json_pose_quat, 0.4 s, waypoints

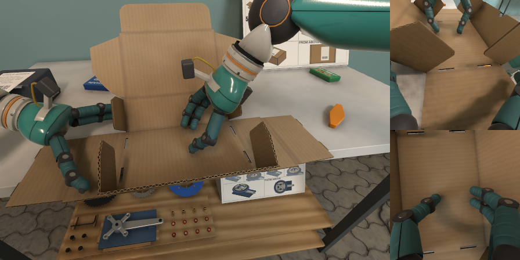R 478 -48 802, 7 48 -88, 100 -1 8, 50, tips 0 -34 145, 12 33 146, -12 34 146. L 476 101 801, -12 -90 -41, -99 14 0, 126, tips 0 102 126, 12 -103 129, -12 -102 129. Base. Head -8 39. Camera 192 -12 1044, 77 -11 -63, -14 -99 0
{"right": {"position": [0.478, -0.048, 0.802], "rotation": [0.146, -0.679, -0.690, -0.202], "gripper": 0.050, "thumb": [0.000, -0.034, 0.145], "index": [0.012, 0.033, 0.146], "middle": [-0.012, 0.034, 0.146]}, "left": {"position": [0.476, 0.101, 0.801], "rotation": [0.409, 0.553, -0.633, 0.355], "gripper": 0.126, "thumb": [0.000, 0.102, 0.126], "index": [0.012, -0.103, 0.129], "middle": [-0.012, -0.102, 0.129]}, "base": [0.000, 0.000, 0.000], "head": [-0.142, 0.679]}

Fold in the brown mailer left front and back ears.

{"right": {"position": [0.478, -0.048, 0.793], "rotation": [0.144, -0.680, -0.691, -0.201], "gripper": 0.035, "thumb": [0.000, -0.029, 0.146], "middle": [-0.012, 0.030, 0.147]}, "left": {"position": [0.446, 0.080, 0.803], "rotation": [0.382, 0.548, -0.639, 0.381], "index": [0.012, -0.102, 0.129], "middle": [-0.012, -0.103, 0.129]}}
